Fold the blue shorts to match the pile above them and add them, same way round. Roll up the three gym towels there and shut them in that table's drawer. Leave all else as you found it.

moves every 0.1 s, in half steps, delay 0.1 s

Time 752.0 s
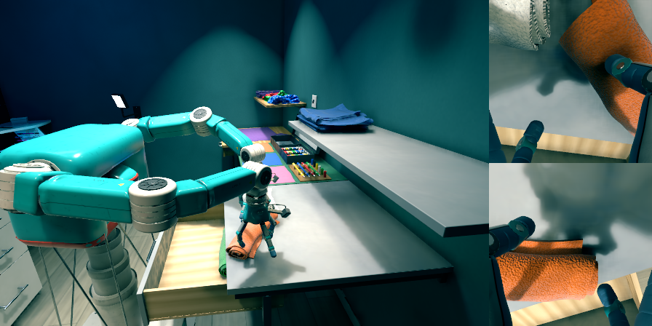C519 R504618412502600500409501458080t500453623i596500608m500547623r403500608e449561367 L504618463502600500586499450079t500546623i596500609m500453623r404500608e455544512

R446458488504508469500 L473456501490502469500e485426542
R451460492505508469500 L475460502491500472500
R469478496504504482500 L484478501494500484500
R487492499
L500498500
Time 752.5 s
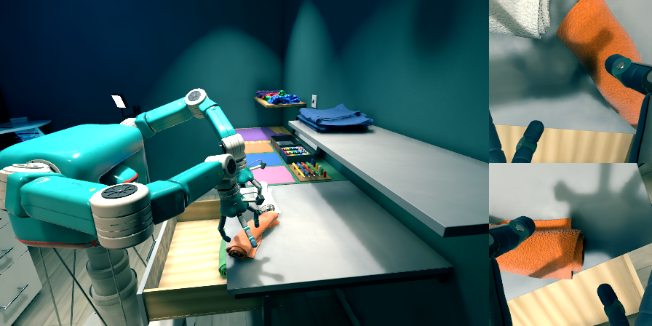C519 R494609410525597502410524463080t500453623i596500608m500547623r403500608e442556348 L499610463524597494583476450079t500546623i596500609m500453623r404500608e451527521

hold
hold
R496498503500502500500t500501500m500499500 L500498500500502500500t500499500m500501500
R494508508500512496500t500509500m500491500e505498509 L508508497497514496500t500491500m500509500
R489518515500522491500t500512500m500488500 L516520494495528491500t500488500m500512500
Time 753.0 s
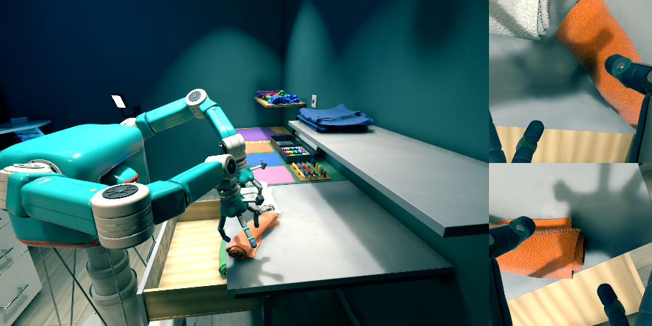C519 R494610410525597501409524465079t500454623i596500608m500546623r403500608e442556348 L500610463524597493582476448078t500545623i596500609m500454623r404500608e451527522

R484520519500526491500t500512500m500488500 L520524496495534491500t500488500m500512500
R482522520500528491500t500503499m500495499 L520522494495534491500t500497500m500505499
R483522518498528490500t500513497i498500502m500481495r502500502 L520522494496534489500t500487497i497500502m500519495r503500502
R483522518499528488500t500502500i499500500m500497500r501500500 L522522495494534489500t500498500i500500499m500504500r501500500
R485522517499528488500t500512497i499500501m500484495r502500501 L522522495493534490500t500487496i498500502m500518494r502500502
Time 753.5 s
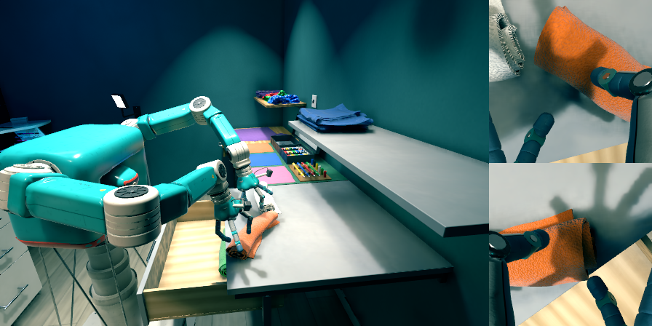C519 R490617415533594493406532488044t500470622i596500609m500527621r404500609e444559352 L506617461528594481559467427043t500529622i594500610m500473621r405500610e454535525

R487522518500526491500t500498501i501500499m500504502r499500499 L520524494495532491500t500503502i502500498m500495502r498500498
R493522510500516496500i503500497m500505502r498500498 L511524494498520495500m500494502
R500522504500508500500t500495502i502500498r498500498 L505522494500510500500t500506502
R505520503i502500498r497500497 L503520495500508500500
R507520503500502500500 L502522496500506500500i501500500r498500498
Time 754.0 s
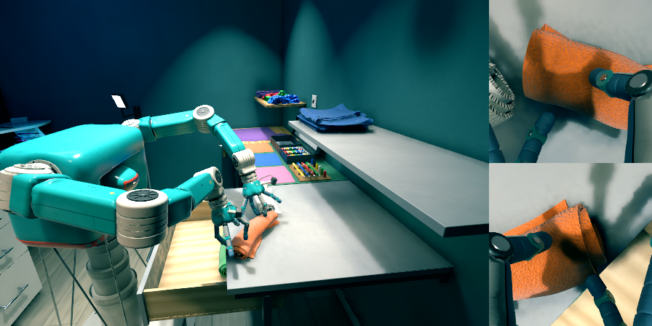C519 R489623418536592487407537504047t500470623i594500610m500530623r408500612e446563357 L510624459527592472542463417047t500530623i596500609m500470623r407500611e455544526

R505522503502504501500r497500497 L502524496502506501500i500500501r498500498
R504520500501504503500 L501522494502506501500i500500501r498500498
R503512499 L501512498r498500498
Lr496500496
Rm500502501 Li501500499
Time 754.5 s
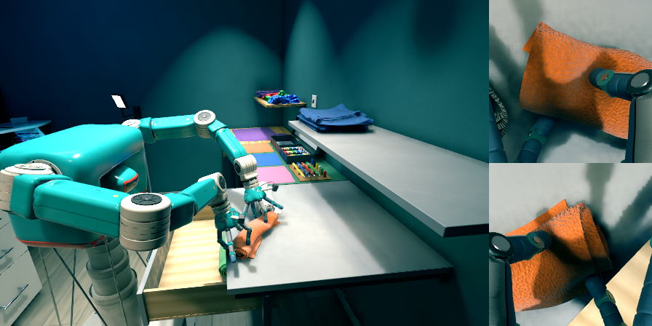C519 R490628419535593487407536506046t500469623i594500610m500529622r408500612e446566359 L511629458525593472538464415048t500530623i595500609m500470623r409500613e456550525

R500500500m500503501
Rt500504500i502500498m500498501r495500496 Lt500497500m500504500
Rt500505500m500497501 Lt500496500m500505500
Rt500505500m500497501 Lt500496500
Rt500505500m500497501 Lt500496500m500505500
Rt500505500m500496501 Lt500495500m500505500
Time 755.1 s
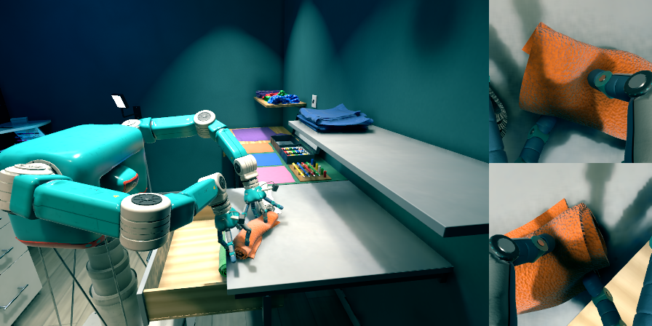C519 R490628419534593487407536506038t500474623i594500611m500525623r405500609e446566359 L511629458525592472538463415042t500529623i595500610m500474623r408500612e456550525

Rt500505500m500496501 L499502502t500495500m500505500
R501500498t500505500m500496500 Lt500499500m500505500
Rt500506500m500495500 Lm500505500
R498500499t500506499m500495500 Lt500500499m500505500
R498500499t500507499m500495500 Lm500506500
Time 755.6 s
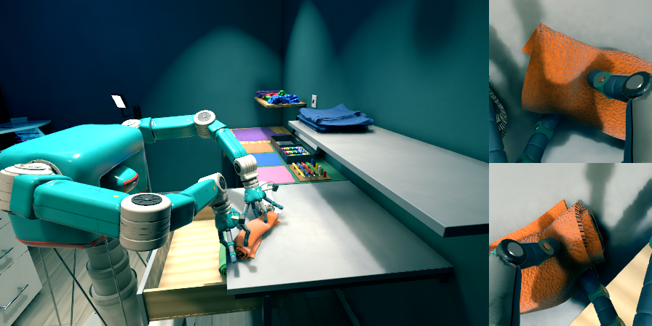C519 R490628419535593487407536506028t500479624i594500611m500520623r404500609e446567359 L511629458525592471538463415035t500528624i595500610m500480623r408500612e456550525

Rt500508499m500494500 Lm500506500
Rt500502499m500493499 Lm500506500
R499502497m500492499 L498502499t500499500m500506499
Rt500515493i501500499m500482491r501500501 Lm500507499
Rt500527485i499500501m500469478r503500503 Lm500507499
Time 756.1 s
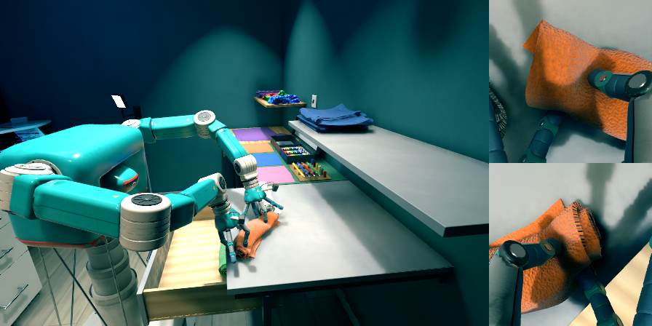C519 R490629419535593487407536506023t500480624i594500611m500516624r404500609e446567359 L511629458525592472538463415029t500529623i595500610m500487624r408500612e456550525

Rt500533478i496500503m500463467r506500505
Ri495500504m500466469r507500505 Lm500506499
R498500499t500527480i494500504m500467471r506500504 L499502502t500499500m500507499
Ri495500504r505500504 Lm500507500
R498502499i495500504r506500504 Lt500499500m500508501
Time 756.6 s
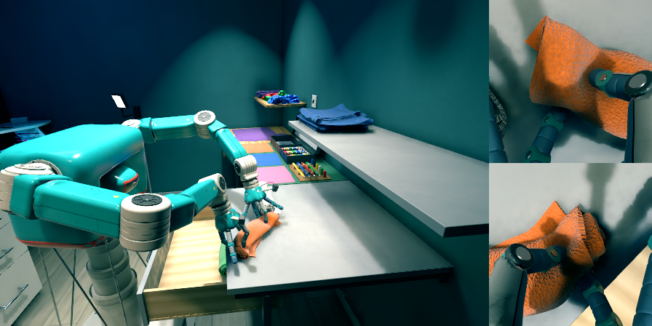C519 R491629419535593487407536506011t500487622i588500615m500512621r412500615e446567359 L511629458525592472538463415024t500530623i595500610m500492624r408500612e456550524

Ri495500503 Lm500509500
Ri498500501 Lt500487496i500500499m500519487r497500497
R499502497i499500501r504500502 Lt500475489i498500502m500532470r499500500
Ri497500501r505500502 Lt500468482i495500504m500537457r502500502
Ri498500501r505500502 Lt500470483i495500504m500532463r504500503
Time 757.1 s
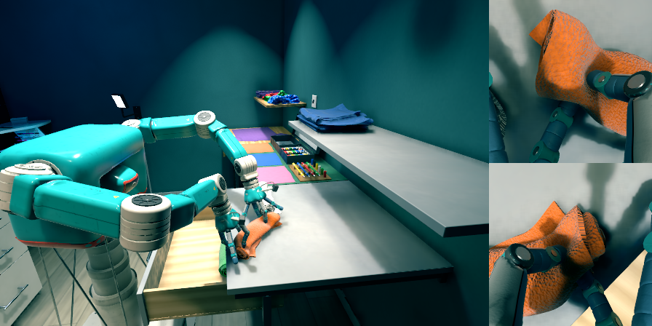C519 R491629419535593487407536506011t500487622i584500618m500512621r418500619e446567359 L511629458525592471538463415010t500527622i593500612m500503621r408500612e456550524

Rr505500502 Li495500504m500531465r505500504
Ri497500501r504500502 Lt500472485i495500504r505500504
Lr504500503
L499504502
Ri497500501
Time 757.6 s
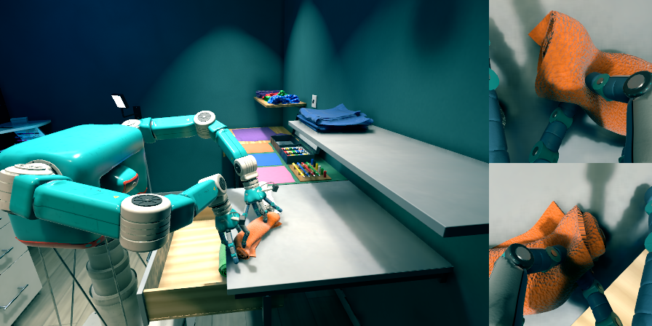C519 R491629419535593487407536506011t500487622i578500621m500512621r422500621e446567359 L511629457525592471538463415009t500526622i586500617m500503621r414500617e456550524

L498502504
R499502497i498500501r502500501
hold
hold
L499504502
hold
L498502504
hold
hold
hold
L499504502
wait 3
R499482497500498500500 L499484502501498503500
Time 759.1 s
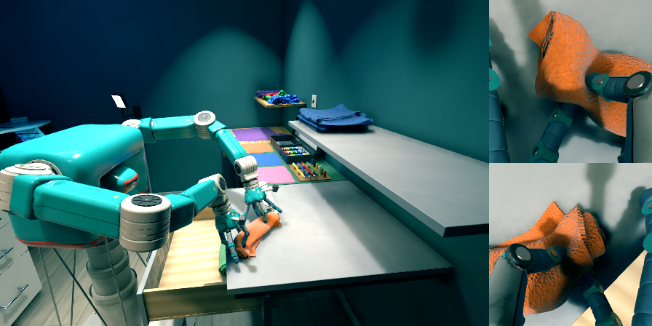C519 R491629419535593487407536506011t500487622i575500622m500512621r423500621e446567359 L511630457525592471538463415009t500525622i585500617m500503621r415500617e456550524

R499462497498496499500 L496466503503496504500
R500450496499492502500 L491454505503492504500
R498446495499488502500 L484448506502488501500
R498448495499486502500 L481448507502486501500
R498450495501486503500 L480450506503486504500
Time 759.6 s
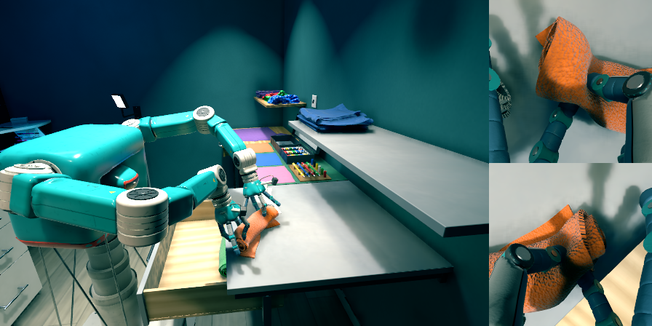C519 R491620418535593489406535501011t500487622i575500622m500512621r424500621e446562357 L510621458525593474543465417008t500525622i585500617m500503621r415500617e455544526

R493456497501480503500 L466456511503480504500
R487460500499474502500 L449460514501474503500
R484462501499472502500 L441460517502472501500
R480466504501472503500 L441464519502472501500
R470478512502474501500 L433478521499474502500e477444511
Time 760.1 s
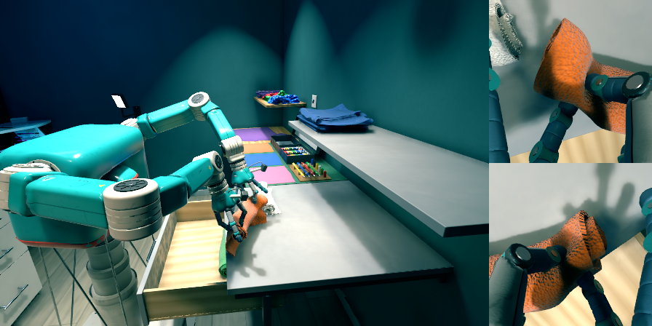C519 R489609418535594496407533482011t500487622i575500622m500511621r424500621e444555352 L499610461528594481559467426008t500524622i585500617m500503621r415500617e451529529

R459490521501474498500 L420492529499474502500
R454496527499474497500 L412496532500474500500m500531466
R453500529499476497500 L414500533500474500500
R452510533501480498500 L421510536500478500500
R449520538501484498500 L427520539499484497500t500474485
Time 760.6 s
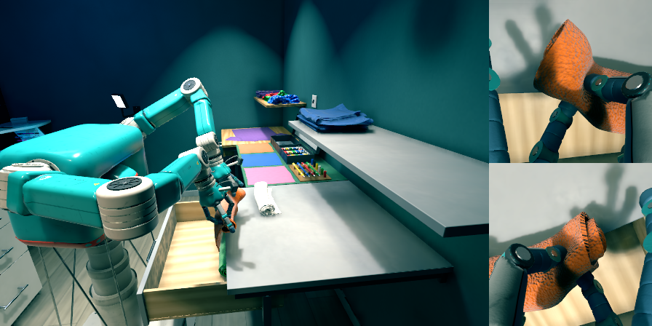C519 R478606424535593504415534461010t500487622i575500622m500511621r424500622e444554351 L478608469533594488575466442007t500524622i585500617m500503621r415500617e445515533

R448524540501488498500 L429524539499488497500e494498517
R449526538499490497500 L433526539500488500500e500506515
R458536533500492496500 L447538533500490500500e510522511
R468546527502496496500 L461548526499494497500e520540509
R471552524502496496500m500468473 L467552524500496496500e523550507
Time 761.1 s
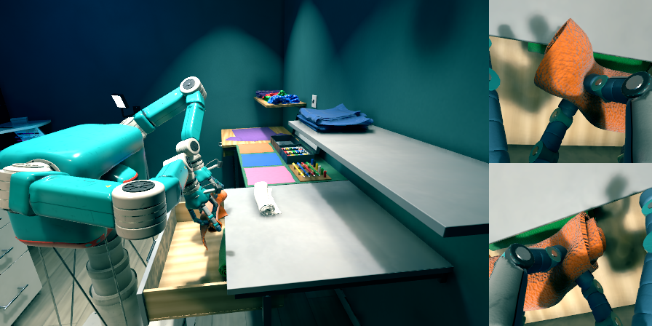C519 R466614434537592509420537452010t500487622i575500622m500511620r424500622e446559357 L461616479536593491580464451007t500524622i585500617m500504621r415500617e444516537

R475550521500496496500 L471552524500498496500e523554508
R482546514500498496500 L482548514499498497500e522552506
R493542506502500496500 L493544506499498497500e520548496
R498542499502500496500 L497542501499500497500e517546492
R499542497 L498540499499500497500e515546496
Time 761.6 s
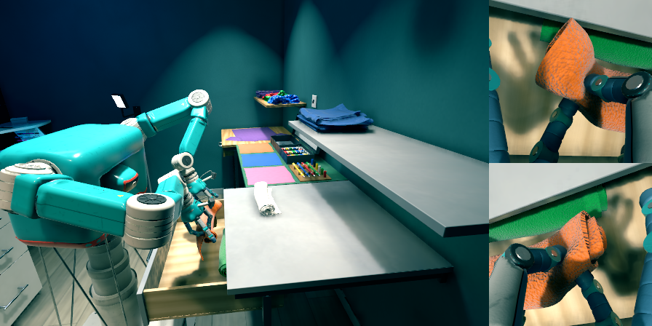C519 R461628439540591510422540451010t500487622i575500622m500510620r424500622e447569362 L456630484539591491579461453007t500524622i585500617m500504621r415500617e450530538

R498540499502498496500 L497540501500500496500e514548493
R498538499 L497538501e511546494
R498520499 L500522500499498497500e506530496
Le502510501
R497498501 L497498501
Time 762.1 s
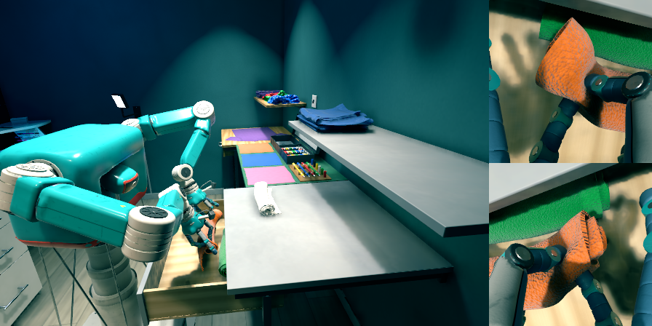C519 R461639438542590511423542452010t500487622i575500622m500510620r424500622e445576362 L456640484542590490578459453007t500524622i585500617m500504621r415500617e453541537

hold
hold
hold
hold
hold
